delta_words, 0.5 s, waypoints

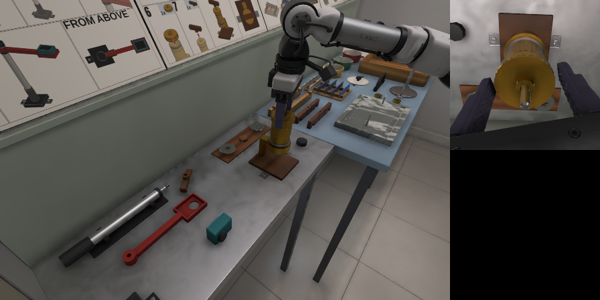R 142 334 541, 0 100 0, -43 0 -90, 69. Camera 501, -1 63 77, 100 2 0

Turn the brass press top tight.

R right 0 ccw 4 close 17
